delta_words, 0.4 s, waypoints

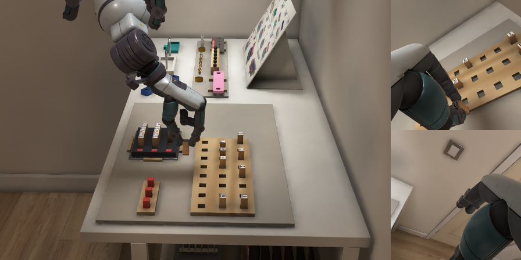R -132 246 901, 0 100 0, 98 0 -21, 119, tips 21 -14 152, 30 130 154, 6 130 155. L -27 662 1261, 1 100 1, -100 1 -3, 1, tips 21 -42 153, 24 -72 155, 9 -55 79. Camera 768, 0 45 89, 100 1 0

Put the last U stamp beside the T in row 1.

R left 1 near 1 tipaway 0i500500500m500500500 L left 30 away 100 cw 1 close 1t501492498i501508497m500499500
